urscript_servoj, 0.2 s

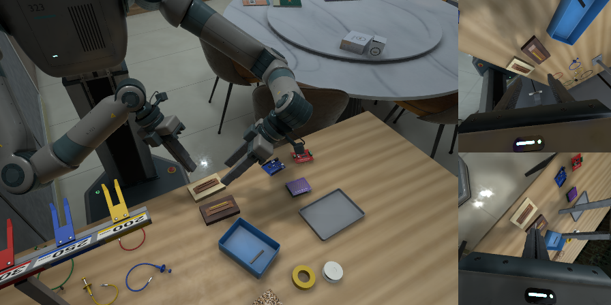R joints 46 -1 -70 113 29 -97 134, 476 204 141, 34 39 -85, 63 58 52, 2. L joints 35 49 -27 96 -85 98 89, 535 298 144, -16 -59 -79, 86 -48 19, 70. Torso joints 740. Camera 1035 99 801, -63 25 -73, 38 93 0
servoj([0.8049, -0.0215, -1.2209, 1.9794, 0.5050, -1.6997, 2.3392]) # right
rq_move(252) # right
servoj([0.6036, 0.8546, -0.4680, 1.6839, -1.4773, 1.7083, 1.5474]) # left
rq_move(116) # left
set_torso([0.740])

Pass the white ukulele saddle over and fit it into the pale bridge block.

servoj([0.7329, -0.0627, -1.1795, 1.9258, 0.4782, -1.7011, 2.4840]) # right
rq_move(255) # right
servoj([0.6169, 0.8855, -0.4589, 1.5682, -1.4672, 1.7384, 1.4263]) # left
